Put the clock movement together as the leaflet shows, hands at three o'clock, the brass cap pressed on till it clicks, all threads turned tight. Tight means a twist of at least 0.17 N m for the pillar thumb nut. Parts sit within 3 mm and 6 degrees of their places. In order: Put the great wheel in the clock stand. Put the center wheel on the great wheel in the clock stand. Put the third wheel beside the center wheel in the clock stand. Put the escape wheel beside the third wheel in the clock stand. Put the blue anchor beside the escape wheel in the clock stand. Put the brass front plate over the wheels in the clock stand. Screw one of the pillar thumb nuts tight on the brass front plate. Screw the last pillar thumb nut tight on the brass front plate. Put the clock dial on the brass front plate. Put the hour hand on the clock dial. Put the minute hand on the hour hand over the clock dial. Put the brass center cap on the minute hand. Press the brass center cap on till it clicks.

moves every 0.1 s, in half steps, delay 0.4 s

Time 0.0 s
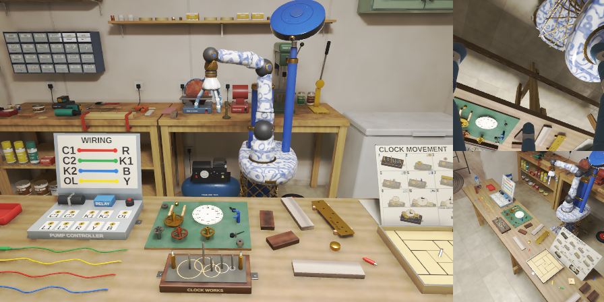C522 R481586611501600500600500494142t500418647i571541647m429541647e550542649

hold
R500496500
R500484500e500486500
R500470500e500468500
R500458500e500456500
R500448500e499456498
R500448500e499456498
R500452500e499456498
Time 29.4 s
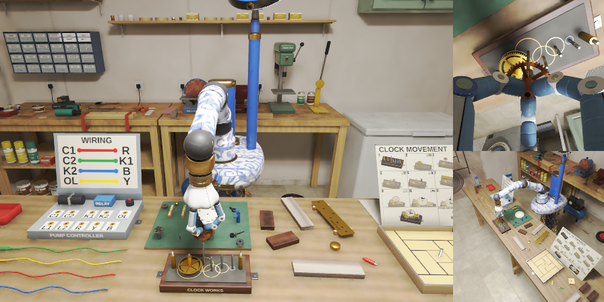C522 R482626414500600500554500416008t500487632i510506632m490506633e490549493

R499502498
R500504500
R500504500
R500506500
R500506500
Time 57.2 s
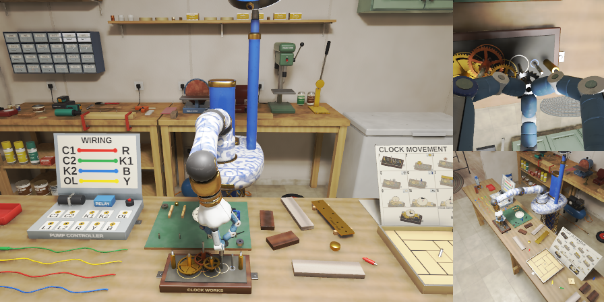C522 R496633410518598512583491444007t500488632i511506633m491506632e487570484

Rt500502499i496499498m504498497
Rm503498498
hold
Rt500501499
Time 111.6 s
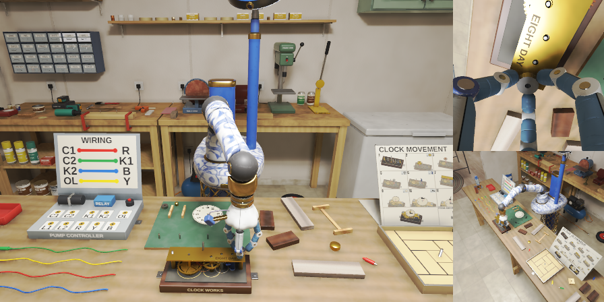C522 R509638410500600500519500598025t500478646i517509647m483510646e491559488

R499500498500584500500t500508497i488494493m510493494
R499498498500602500500
R499498498500610500500
R499498498500612500500m510494495
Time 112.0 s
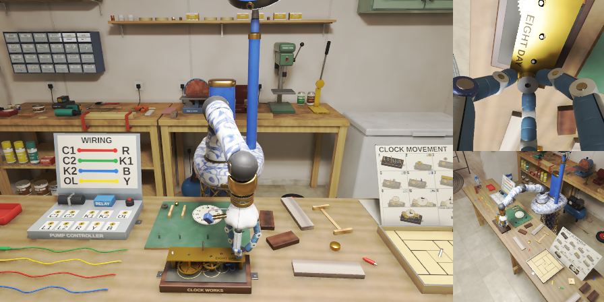C522 R509638410500600500530500595024t500477646i517509647m485510647e491559488

R499498498500614500500
R499498498500616500500
R497498500500614500500
R498498501500612500500
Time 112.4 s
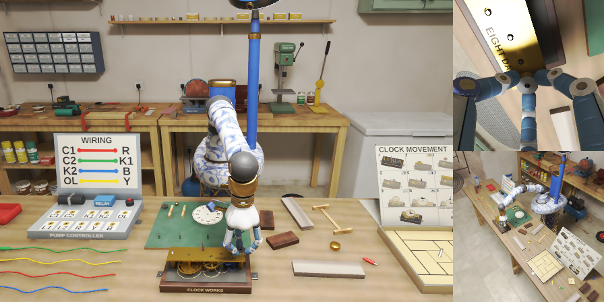C522 R509638410500600500584500555020t500480645i516507646m486509646e494559488

R498498501500612500500
R498498501500614500500
R498498501500614500500
R500498503499614498500
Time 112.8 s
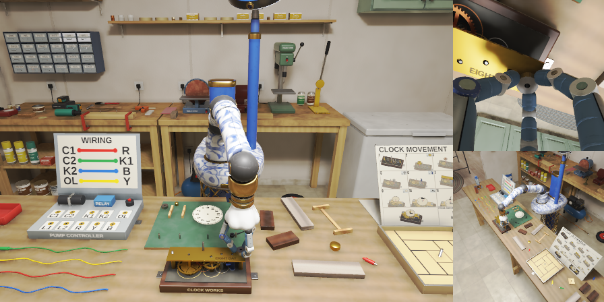C522 R509639410500600500594500466020t500480645i516507646m486509646e498558488

R498498504499614498500e522494506
R500498503500614500500
R501498504502614499500i488496495m510493494
R501498504499612498500
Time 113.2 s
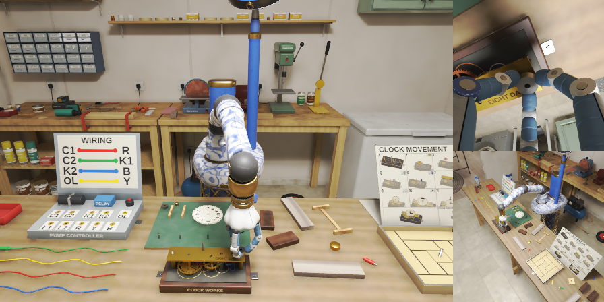C522 R509639410500600500549500413020t500480645i516507646m486509646e501558488

R502498503500612500500
R502498503500614500500
R504498502499614498500i488495494
R504498502499612498500
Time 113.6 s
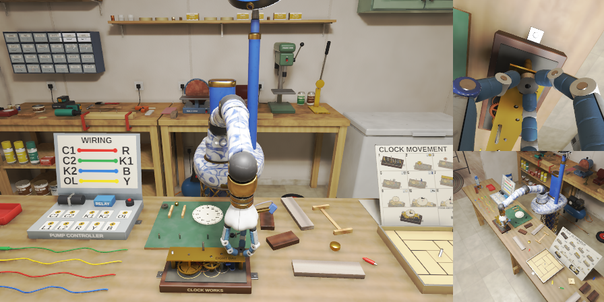C522 R508639410500600500459500409020t500481645i516508646m486510646e505558489

R504498502502612499500
R504498502502614499500
R504500502499614498500
R507498502499614498500
